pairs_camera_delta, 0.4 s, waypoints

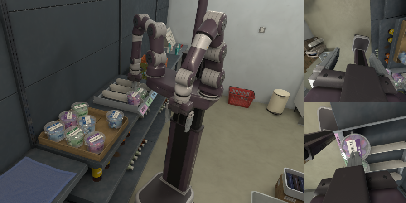R -136 -98 1675, -8 87 48, -95 -21 22, 3. L 112 100 999, -8 87 49, -79 -36 50, 94. Base. Camera 905, 9 -87 -49

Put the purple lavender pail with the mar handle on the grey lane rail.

R: position x=+0 y=+7 z=+3 grip=-3 | L: position x=+0 y=+0 z=+0 | base forward=+0 left=+0 turn_left=+0.0
